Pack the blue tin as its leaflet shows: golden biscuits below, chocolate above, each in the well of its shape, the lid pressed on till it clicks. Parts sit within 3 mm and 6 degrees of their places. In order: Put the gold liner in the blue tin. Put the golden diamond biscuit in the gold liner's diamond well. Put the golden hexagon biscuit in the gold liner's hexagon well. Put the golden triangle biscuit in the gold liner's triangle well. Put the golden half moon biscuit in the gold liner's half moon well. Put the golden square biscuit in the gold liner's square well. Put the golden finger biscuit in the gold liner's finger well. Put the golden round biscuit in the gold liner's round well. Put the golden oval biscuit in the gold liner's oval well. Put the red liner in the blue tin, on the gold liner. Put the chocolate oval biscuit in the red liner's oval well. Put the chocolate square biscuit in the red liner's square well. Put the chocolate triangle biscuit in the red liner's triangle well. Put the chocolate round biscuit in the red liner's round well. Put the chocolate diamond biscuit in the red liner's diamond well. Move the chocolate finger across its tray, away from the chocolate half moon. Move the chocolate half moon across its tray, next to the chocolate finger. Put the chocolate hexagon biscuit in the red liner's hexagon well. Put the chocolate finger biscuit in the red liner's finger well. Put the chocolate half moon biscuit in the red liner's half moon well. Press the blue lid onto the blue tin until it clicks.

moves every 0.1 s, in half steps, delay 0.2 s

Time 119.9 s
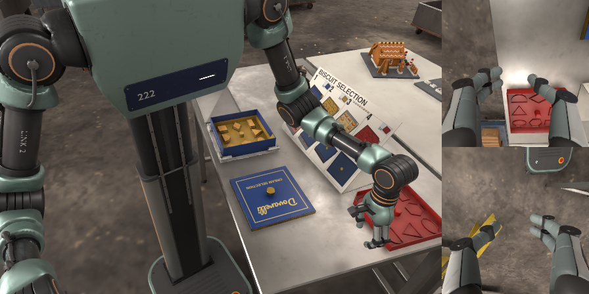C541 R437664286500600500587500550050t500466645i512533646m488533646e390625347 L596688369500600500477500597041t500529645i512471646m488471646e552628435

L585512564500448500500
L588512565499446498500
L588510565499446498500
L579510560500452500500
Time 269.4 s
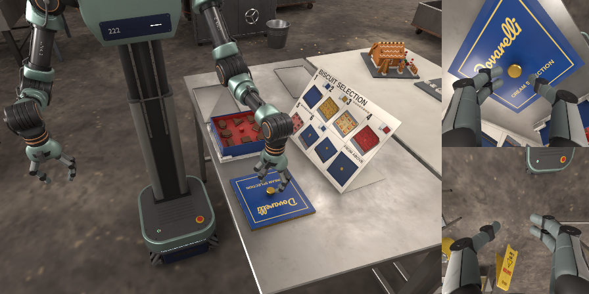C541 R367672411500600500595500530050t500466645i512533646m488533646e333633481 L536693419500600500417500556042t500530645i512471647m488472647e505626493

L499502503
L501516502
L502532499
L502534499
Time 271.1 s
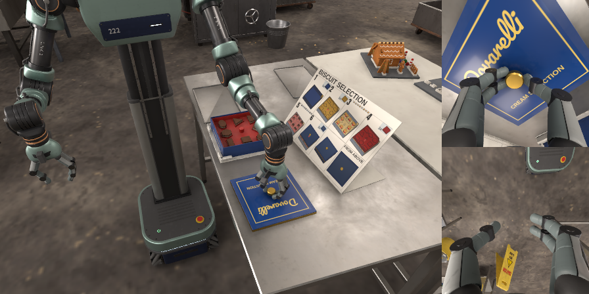C541 R367672411500600500595500530050t500466645i512533646m488533646e333633481 L536702419500600500417500556022t500520645i512481646m488481646e505624490

L499466503
L500446504500498500500
L496430512500492500500
L491420525500484500500
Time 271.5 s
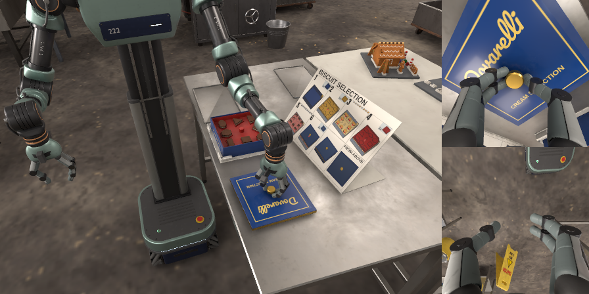C541 R367672411500600500595500530050t500466645i512533646m488533646e333633481 L536699419500600500417500556022t500520645i512481646m488481646e505625491

L482428544500468500500
L475444560500454500500
L470464573503444501500
L467482578503438501500
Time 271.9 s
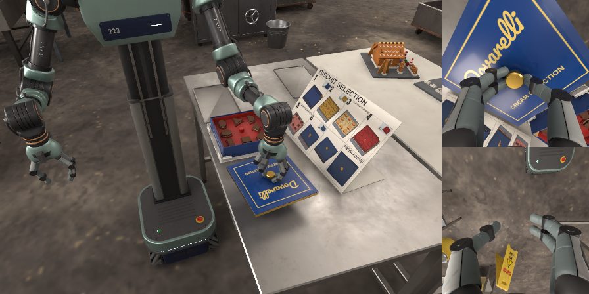C541 R367672411500600500595500530050t500466645i512533646m488533646e333633481 L534684424500600499411501545022t500520645i512481646m488481646e505629498

L465492584501434502500
L465498582501436502500
L465500582501436502500
L465500582501436502500
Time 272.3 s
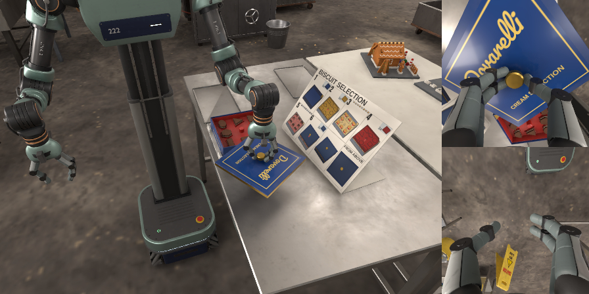C541 R367672411500600500595500530050t500466645i512533646m488533646e333633481 L527679440500600499400500501022t500520645i512481646m488481646e503636515

L465498582500434500500
L466498579502436499500
L467498577503440501500
L472498568501446502500
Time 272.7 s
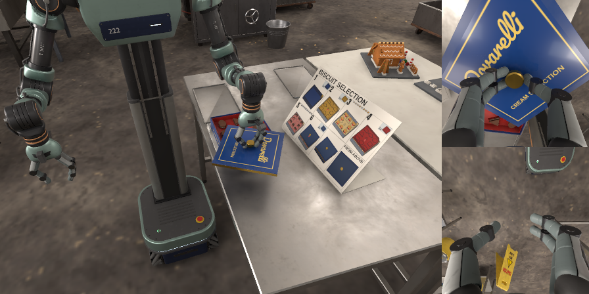C541 R367672411500600500595500530050t500466645i512533646m488533646e333633481 L519679458500600499411500454022t500520645i512481646m488481646e500639533

L479500554501458502500
L485500537500472500500
L492498518500486500500
L497498508
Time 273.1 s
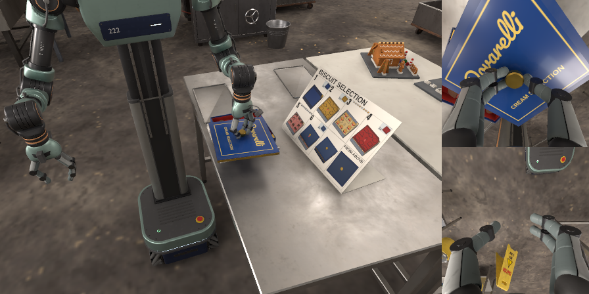C541 R367672411500600500595500530050t500466645i512533646m488533646e334633481 L513679472500600500436500423022t500520645i512481646m488481646e499638548

hold
hold
L503500523
L506502545
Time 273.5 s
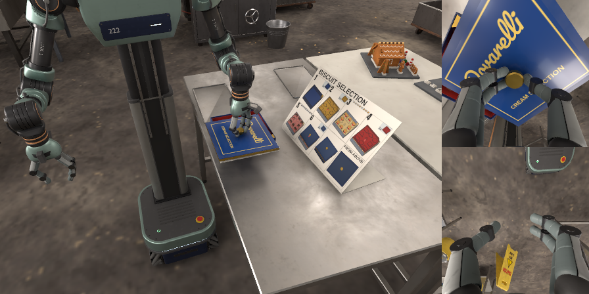C541 R367672411500600500595500530050t500466645i512533646m488533646e334633481 L512679474500600500441500420022t500520645i512481646m488481646e499638551

L506504562500498500500
L506506573
L506510578499500498500
L507514575
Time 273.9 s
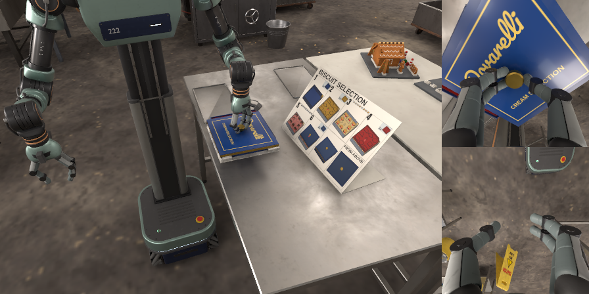C541 R367672411500600500595500530050t500466645i512533646m488533646e333633481 L513680482500600500441500419022t500520645i512481646m488481646e505633561

L504516563
L504518550
L501518530
L500516511
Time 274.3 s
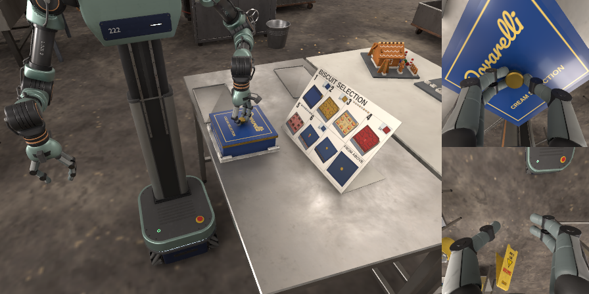C541 R367672411500600500595500530050t500466645i512533646m488533646e334633480 L514683498501600499441500419022t500520645i512481646m488481646e519617577

L499514503
L498510501
L498508501
L498508501
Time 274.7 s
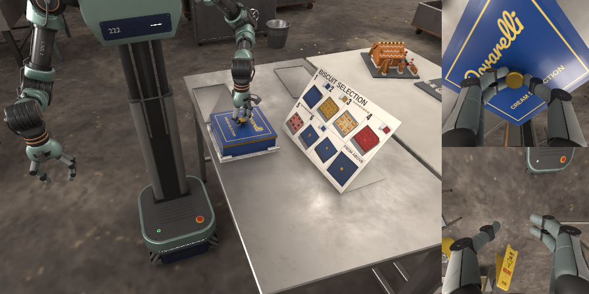C541 R367672411500600500595500530050t500466645i512533646m488533646e334633480 L515687501501600499441500419022t500520645i512481646m488481646e519615580

L501506502
L501504502
hold
hold
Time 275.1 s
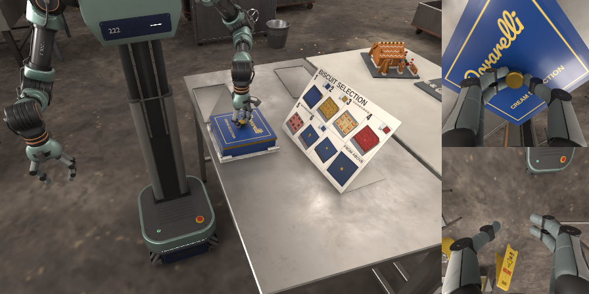C541 R367672411500600500595500530050t500466645i512533646m488533646e334633480 L514689501501600499441500419022t500520645i512481646m488481646e516617580

L501506502
L501510502t500495499m500504499
L501514502i500504498
L501518502t500496499m500503499
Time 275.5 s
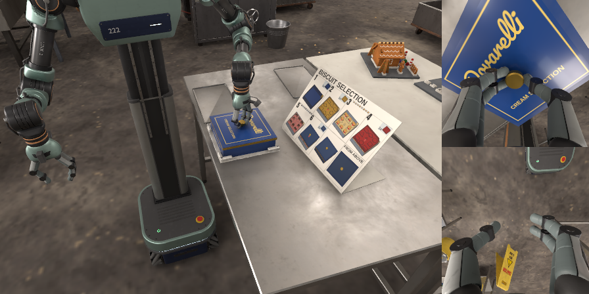C541 R367672411500600500595500530050t500466645i512533646m488533646e334633481 L514689501501600499441500419022t500520645i512481646m488482646e516617579

L502522504i500503499
L502524504
Lt500497500
Li500504500
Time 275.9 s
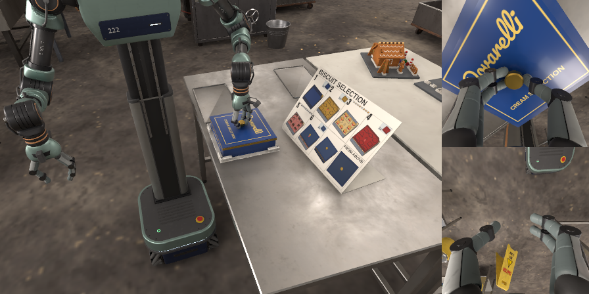C541 R366672411500600500595500530050t500466645i512533646m488533646e334633481 L514690501501600499441500420022t500520644i512480645m488481645e514618579

L504514505
L504504505
L503498503i500503500
L502494504m500503500
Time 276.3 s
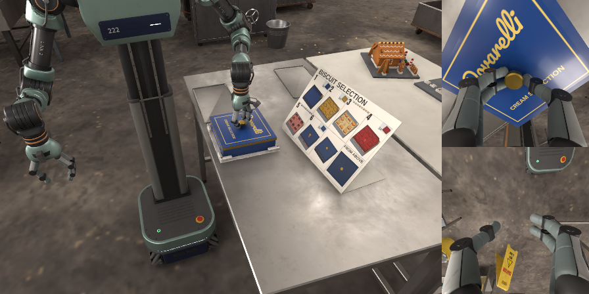C541 R366672411500600500595500530050t500466645i512533646m488533646e334633481 L514690501501600499440500420022t500520644i512480645m488481645e515618579

L502490504
L501490502
hold
L499494503
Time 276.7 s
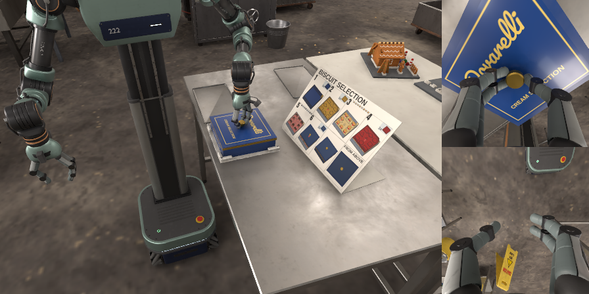C541 R367672411500600500595500530050t500466645i512533646m488533646e334633480 L514689501501600500441500419023t500522646i512481646m488481646e516617580

hold
hold
Lt500496499i500501500m500502500
Lt500499500m500501500
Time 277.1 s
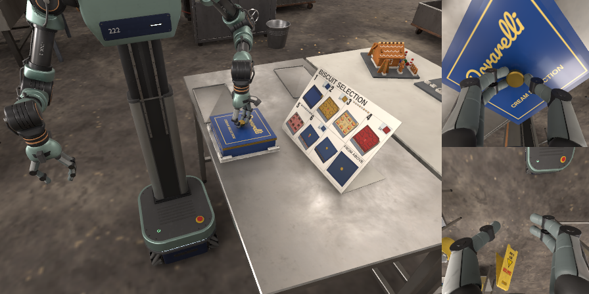C541 R367672411500600500595500530050t500466645i512533646m488533646e334633480 L514688501501600500441500419024t500522646i512481646m488481647e517616580

Lt500501500i500499500m500499500
Lt500502500i500498500m500498500
Lt500503500i500496500m500496500
Lt500504500i500495500m500495500
L500500500t500510500i500488500m500488500
Lt500509499
hold
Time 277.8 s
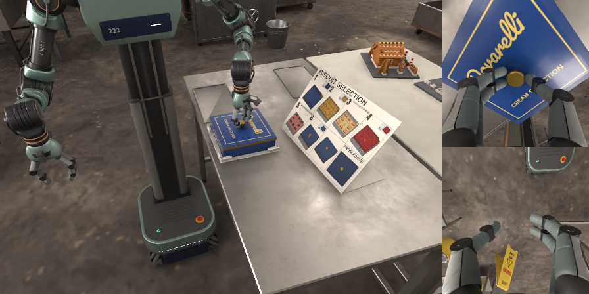C541 R367672411500600500595500530050t500466645i512533646m488533646e334633480 L514688501501600500441500419032t500526646i512477646m488477647e517616580

hold
L499496503
L499488503i500499500
L499480503t500504500i500495500m500495500
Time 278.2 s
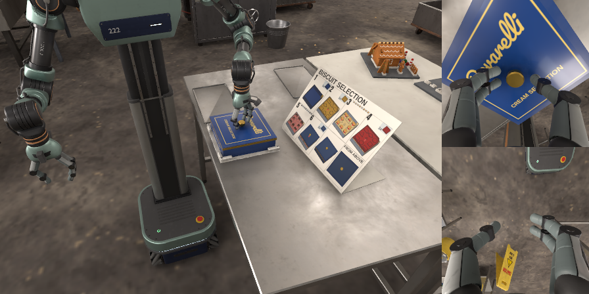C541 R367672411500600500595500530050t500466645i512533646m488533646e334633481 L515688501501600500441500419049t500534645i512468646m488468647e517616580

L501468502t500505500i500494500
L500456500t500504500i500496500
L503448492t500507500i500493500m500492500
L507442486
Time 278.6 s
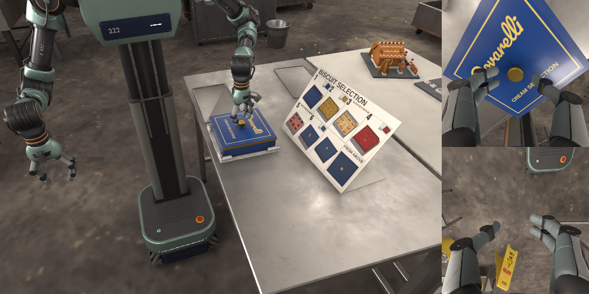C541 R367672411500600500595500530050t500466645i512533646m488533646e334633481 L515683501501600499441500419057t500538645i512463646m488464647e522612579

L508440484m500495500
L507446484
L504458490
L502474495
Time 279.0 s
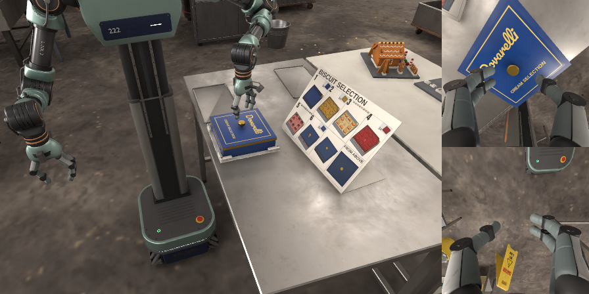C541 R367672411500600500595500530050t500466645i512533646m488533646e334633481 L516671498501600499441500419069t500543645i512458646m488458647e539599573

L499486498
L498494501500500500500
hold
hold
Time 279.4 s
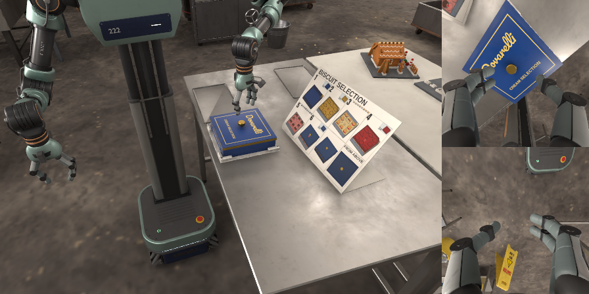C541 R367672411500600500595500530050t500466645i512533646m488533646e334633481 L517666496501600500441500419069t500544645i512458646m488457647e548587566

hold
hold
hold
hold
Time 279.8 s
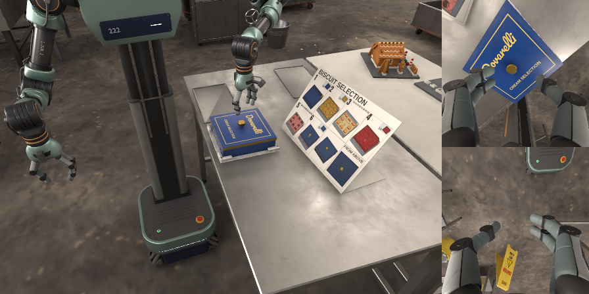C541 R367672411500600500595500530050t500466645i512533646m488533646e334633481 L517666497501600500441500419069t500544645i512458646m488457647e548588567

hold
hold
hold
hold
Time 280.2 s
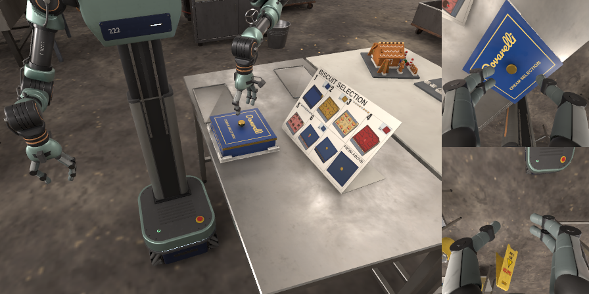C541 R367672411500600500595500530050t500466645i512533646m488533646e334633481 L517666496501600500441500419069t500544645i512458646m488457647e548588567

hold
hold
hold
hold
